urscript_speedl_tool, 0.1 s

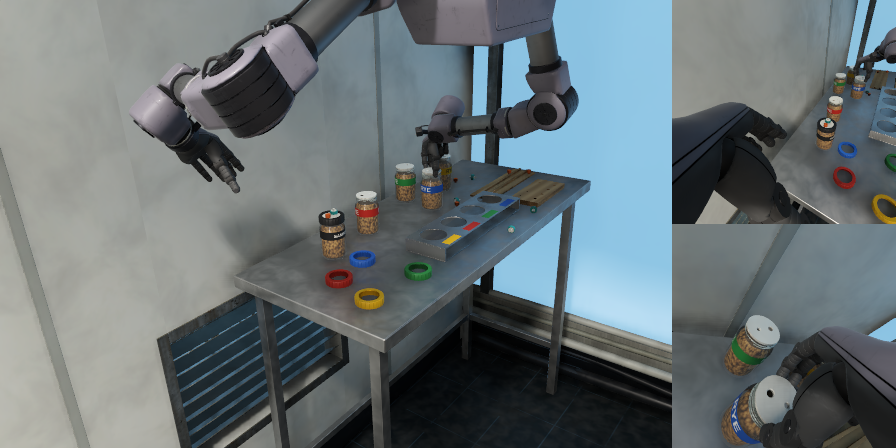R 250 563 1686, 0 100 2, -15 -2 99, 50, tips 15 13 124, 23 78 125, 5 78 125, -12 42 56, -28 39 51. L -226 366 1118, 49 87 7, 15 0 -99, 96, tips 15 12 123, 26 -105 124, 5 -106 125, -16 -106 122, -40 -102 103. Base. Camera 687, -3 39 92, 100 7 0

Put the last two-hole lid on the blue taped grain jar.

speedl(in_tool([-0.001, -0.003, 0.026, 0.00, 0.00, 0.00]), a=5) # right
rq_move(161) # right
set_thumb([0.000, 0.000, 0.000]) # right
set_index([0.000, 0.000, 0.000]) # right
set_middle([0.000, 0.000, 0.000]) # right
set_ring([0.000, 0.000, 0.000]) # right
set_little([0.000, 0.000, 0.000]) # right
speedl(in_tool([0.000, 0.000, 0.000, 0.00, 0.00, 0.00]), a=5) # left
rq_move(0) # left
set_thumb([0.000, 0.000, 0.000]) # left
set_index([0.000, 0.000, 0.000]) # left
set_middle([0.000, 0.000, 0.000]) # left
set_ring([0.000, 0.000, 0.000]) # left
set_little([0.000, 0.000, 0.000]) # left
set_base([0.000, 0.000, 0.00])
